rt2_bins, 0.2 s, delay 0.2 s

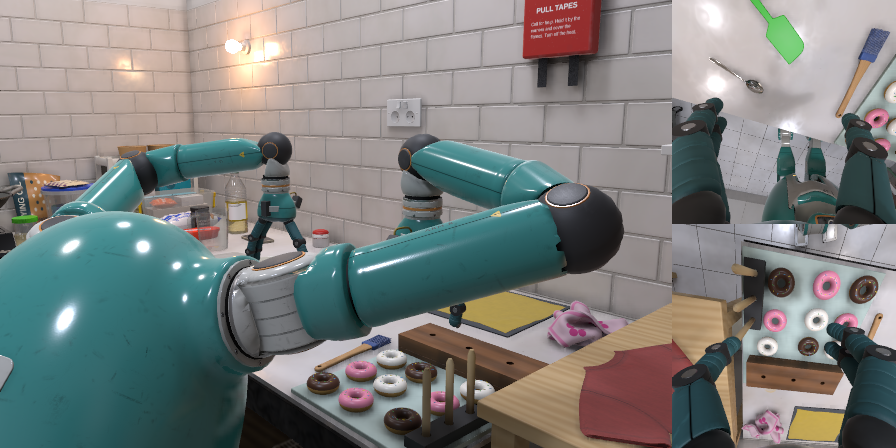R 375 -267 944, 0 0 -100, 8 100 0, 95, tips 0 -58 145, 12 54 146, -12 54 146. L 509 134 940, 0 0 -100, 0 -100 0, 126, tips 0 75 145, 12 -74 147, -12 -74 147. Base. Camera -410 -654 1246, 81 56 -19, 57 -82 -2

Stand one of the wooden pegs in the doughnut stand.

0 130 114 124 128 128 119 120 128 132 128 128 123 128 128 123 128 128 128 128 128 128 128 0 128 128 128 128 128 128 128 128 128 128 128 128
